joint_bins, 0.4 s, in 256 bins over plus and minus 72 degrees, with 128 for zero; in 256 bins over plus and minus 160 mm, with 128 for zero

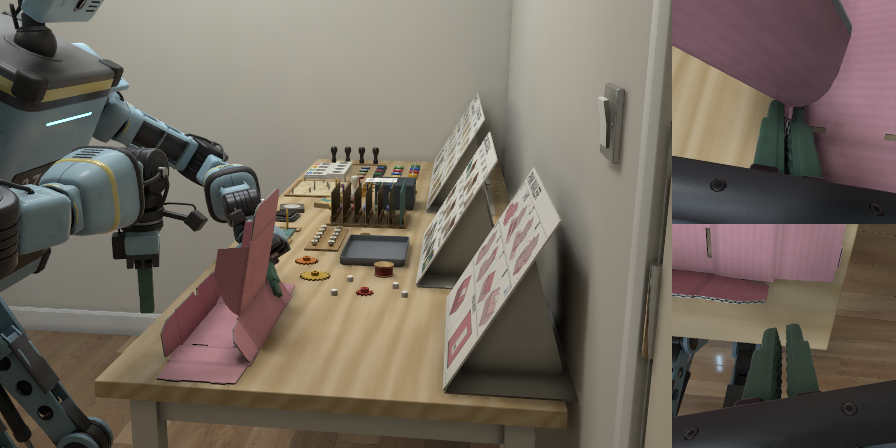R joints 95 52 -78 133 77 -95 60, 364 -201 102, 1 -1 -100, 33 -94 1, 6. L joints 73 48 -75 113 48 -34 -35, 499 87 32, 44 -65 -62, -82 -1 -57, 3. Torso joints 412. Base. Camera 830 -1365 533, -14 96 -24, 99 15 0

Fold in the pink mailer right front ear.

128 128 128 128 128 128 128 19 146 118 125 103 194 101 107 1 128 128 128 128
